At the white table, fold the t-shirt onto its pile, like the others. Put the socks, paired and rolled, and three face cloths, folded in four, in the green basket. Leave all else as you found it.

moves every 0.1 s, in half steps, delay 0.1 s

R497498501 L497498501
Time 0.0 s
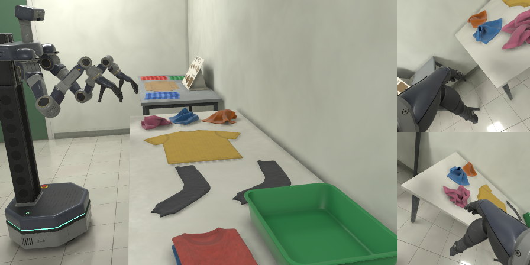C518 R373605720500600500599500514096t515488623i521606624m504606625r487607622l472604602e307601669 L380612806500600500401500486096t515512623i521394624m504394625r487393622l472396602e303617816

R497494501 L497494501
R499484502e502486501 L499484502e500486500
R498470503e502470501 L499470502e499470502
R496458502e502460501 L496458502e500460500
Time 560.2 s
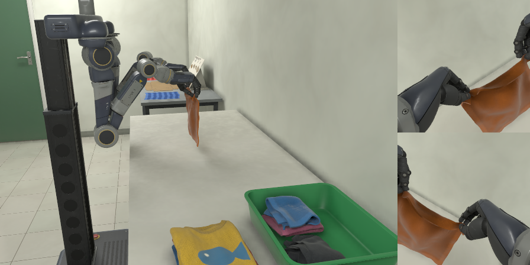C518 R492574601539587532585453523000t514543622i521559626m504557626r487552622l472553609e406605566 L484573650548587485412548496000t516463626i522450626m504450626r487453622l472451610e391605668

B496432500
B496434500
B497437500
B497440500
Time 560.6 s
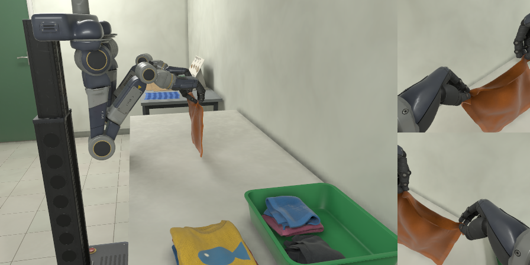C518 R496574571539586532585453523000t514543622i521559626m504557626r487552622l472553609e410605535 L488573620548587485412548496000t516463626i522450626m504450626r487453622l472451610e395605637

B497443500
B498446500
B498451500
B498456500
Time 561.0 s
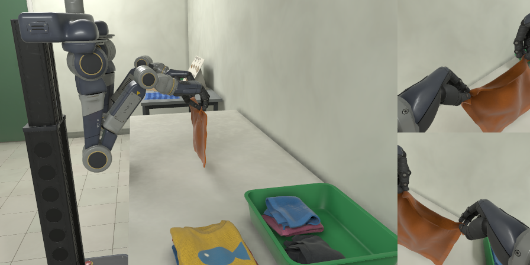C518 R499574549539587532585453523000t514543622i521559626m504557626r487552622l472553609e414605510 L491573597548587485412548496000t516463626i522450626m504450626r487453622l472451610e399605612

B498462500
B498468500
B499474500
B499481500
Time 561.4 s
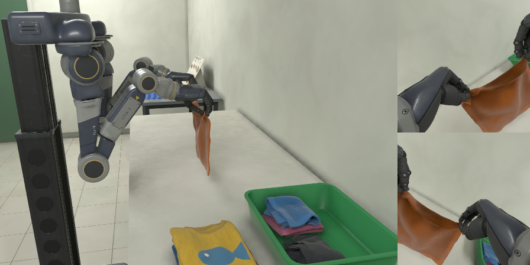C518 R501574530539586532585453523000t514543622i521559626m504557626r487552622l472553609e416605492 L493573578548587485412548496000t516463626i522450626m504450626r487453622l472451610e401605594

B499488500
B500494500
hold
hold
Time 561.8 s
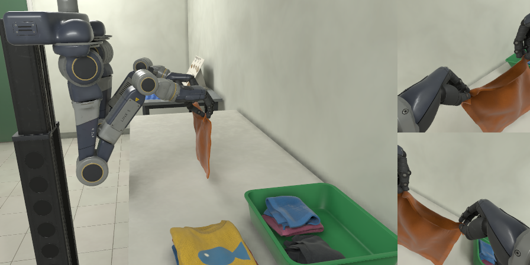C518 R502574525539586532585453523000t514543622i521559626m504557626r487552622l472553609e417605486 L494573574548587485412548496000t516463626i522450626m504450626r487453622l472451610e402605588

hold
R497500498500502500500
hold
R498498499
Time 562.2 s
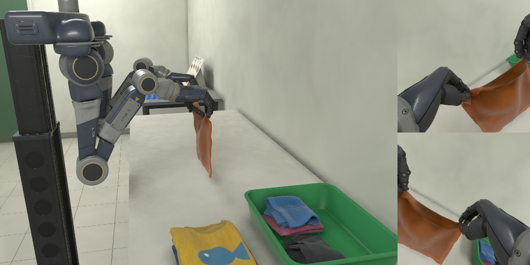C518 R502574526539587532586453523000t514543622i521559626m504557626r487552622l472553609e416605486 L494573575548587485412548496000t516463626i522450626m504450626r487453622l472451610e402605588

hold
hold
hold
hold
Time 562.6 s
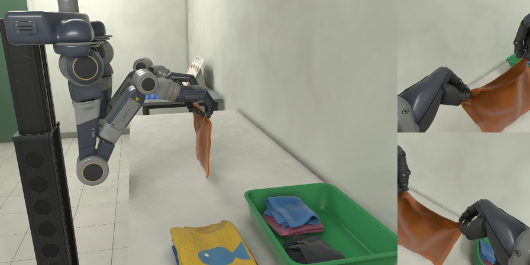C518 R502574526539587532586454523000t514543622i521559626m504557626r487552622l472553609e417605486 L494573574548587485412548496000t516463626i522450626m504450626r487453622l472451610e402605588

hold
hold
hold
hold
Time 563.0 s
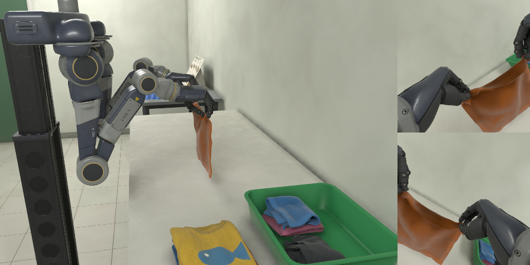C518 R502574525539587532586453523000t514543622i521559626m504557626r487552622l472553609e417605486 L494573574548587485412548496000t516463626i522450626m504450626r487453622l472451610e402605588

hold
hold
hold
hold
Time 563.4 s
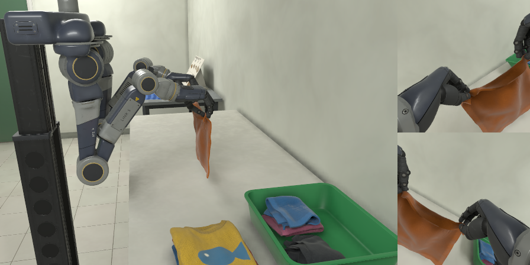C518 R502574525539587532586453523000t514543622i521559626m504557626r487552622l472553609e417605486 L494573574548587485412548496000t516463626i522450626m504450626r487453622l472451610e402605588

hold
hold
hold
R526498507499500502500 L528500508501500503500
R555498514498502503500 L559502516502500504500
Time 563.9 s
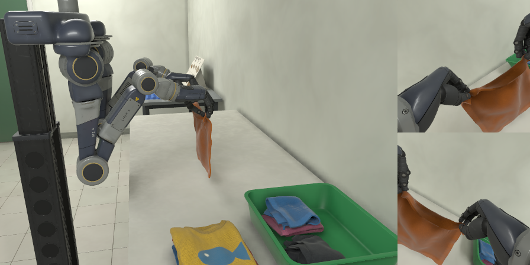C518 R502574525539587532586453523000t514543622i521559626m504557626r487552622l472553609e417605486 L494573574548587485412548496000t516463626i522450626m504450626r487453622l472451610e402605588

R570500516496502502500 L574504518501500506500
R569502518496502502500 L571504519501500506500
R562506518498502503500 L564508519501500506500
R556514517500502504500 L558516520501500506500
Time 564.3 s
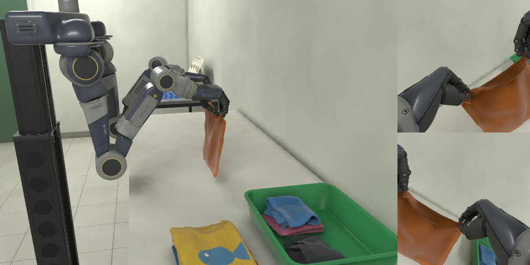C518 R516575529537588529587456523000t514543622i521559626m504557626r487552622l472553609e430603494 L509575578544589486410544497000t516463626i522450626m504450626r487453622l472451610e416603587

R555518518500502504500 L560520521500502504500
R555522518498502506500 L558522520500502504500
R537538512500502504500 L539538513500500504500
R512552503499502502500 L513552506500500504500
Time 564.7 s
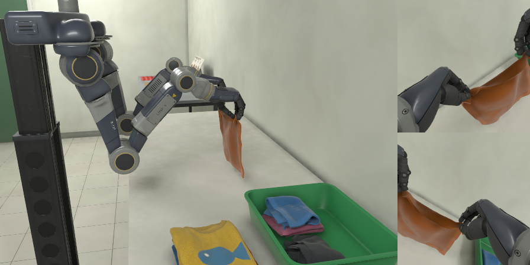C518 R529579533533590528589461522000t514543622i521559626m504557626r487552622l472553609e439601498 L522579583539591485408539498000t516463626i522450626m504450626r487453622l472451610e426600587

R483554496499500502500 L482552498
R463548495500500500500 L464546494
R456544495 L458546492501500498500
R457544494 L457546494
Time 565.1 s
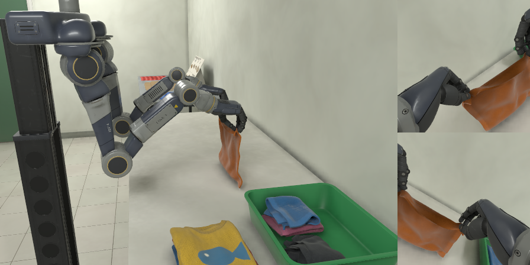C518 R528591533531591527590463522000t514543622i521559626m504557626r487552622l472553609e431603494 L521591583537592485407537498000t516463626i522450626m504450626r487453622l472451610e417602587

R459544493 L458544495
R460542496 L459542493
R458540495 L459540493
R457540494 L457540494
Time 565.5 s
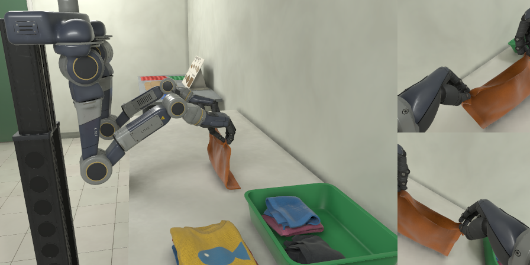C518 R519601532532591527590462522000t514543622i521559626m504557626r487552622l472553609e417605487 L512601582538591485407538498000t516463626i522450626m504450626r487453622l472451610e402605588

R457542494 L457540494
R457542494 L457542494
R451546495501500503500 L451546495501500503500
R445552493500500504500 L445552493500500504500
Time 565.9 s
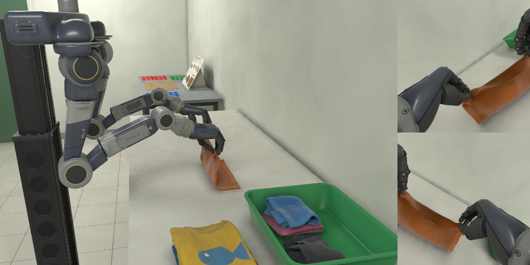C518 R509610531532591527590462522000t514543622i521559626m504557626r487552622l472553609e405603479 L503610580538591485407538498000t516463626i522450626m504450626r487453622l472451610e388604589

R440554493500500504500 L440554493500500504500
R440554493500500504500 L442552491500500504500
R450544492497500505500 L450542492500500504500
R462532492497500505500 L461532494500500504500
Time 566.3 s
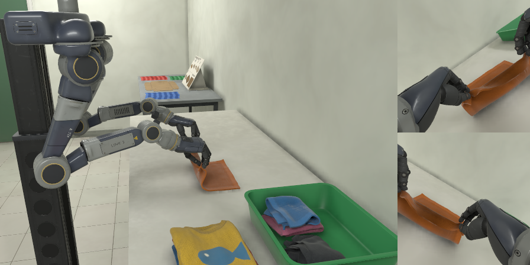C518 R496622529529592527591465522000t514543622i521559626m504557626r487552622l472553609e392599470 L490622579535593485406535497000t516463626i522450626m504450626r487453622l472451610e372600591

R467526496500500504500 L467528496501500506500t502468486
R469524497500500504500 L471524498501500506500
R481514497 L481514497
Ri499485494
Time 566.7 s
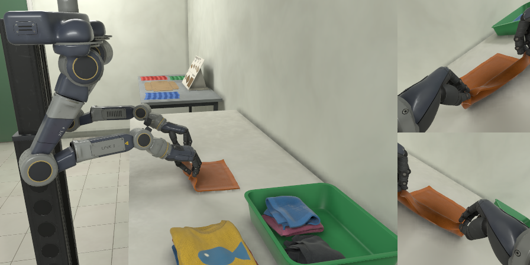C518 R489629528525593526592469522000t514543622i521559626m504557626r487552622l472553609e386595467 L482629578531594486405531498000t516463626i522450626m504450626r487453622l472451610e364596592

hold
hold
hold
hold
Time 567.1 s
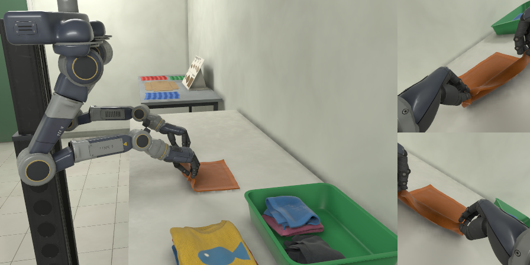C518 R488629528525593526592469522000t514543622i522559626m504557626r487552622l472553609e385595467 L481629578531594486405531497000t516463626i522450626m504450626r487453622l472451610e363596592

R500498500 L500500500
hold
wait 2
R512490500496500510500 L511490502501500510500
R524482503494500517500 L521480504502498520500
